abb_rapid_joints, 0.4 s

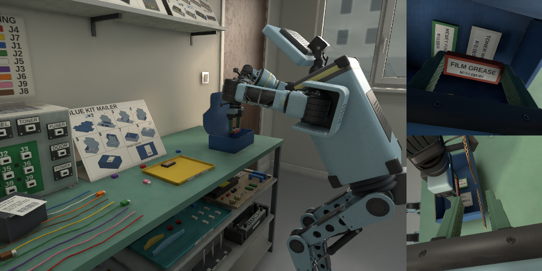R joints 114 34 -57 69 116 -87 -53, 618 -144 260, -2 77 -64, 100 2 0, 33. L joints 128 5 -100 76 100 -84 71, 541 -21 91, 0 1 -100, 3 -100 -1, 78. Torso joints 359. Base. Camera -158 1274 441, 56 -79 -26, -82 -58 0
T_ROB_R: MoveAbsJ [114.1,34.1,-57.5,68.8,115.9,-86.5,-53.0], vmax, fine, tool0;
T_ROB_R: g_MoveTo 32.7;
T_ROB_L: MoveAbsJ [128.2,5.2,-99.8,75.6,99.7,-83.5,70.9], vmax, fine, tool0;
T_ROB_L: g_MoveTo 77.7;
Set_torso [359.0];
Set_base [0.0,0.0,0.0];

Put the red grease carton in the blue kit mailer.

T_ROB_R: MoveAbsJ [114.1,34.1,-57.5,68.9,115.9,-86.5,-53.0], vmax, fine, tool0;
T_ROB_L: MoveAbsJ [122.1,2.4,-101.9,72.5,94.8,-79.2,71.2], vmax, fine, tool0;
T_ROB_L: g_MoveTo 67.8;
Set_base [-0.1,0.0,0.0];
